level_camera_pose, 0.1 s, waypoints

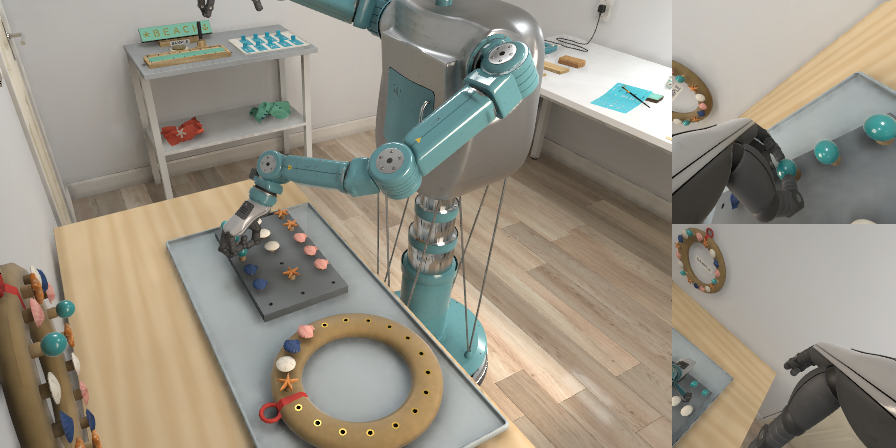R -225 285 1232, 0 100 0, -89 0 -45, 96, tips 15 -12 123, 21 106 124, 4 106 125. L -220 776 991, -1 100 -1, 70 2 72, 12, tips 17 -27 106, 18 -64 107, 6 -44 72. Base. Camera 820, 0 57 82, 100 0 0
R444571558500600500411500455096t500500500i500500500m500500500 L445694498499600499570502572012t500500500i500500500m500500500 B500500500

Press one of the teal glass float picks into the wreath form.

L445690498499600499571502571000t500496499i500505499m500500495 B501501500
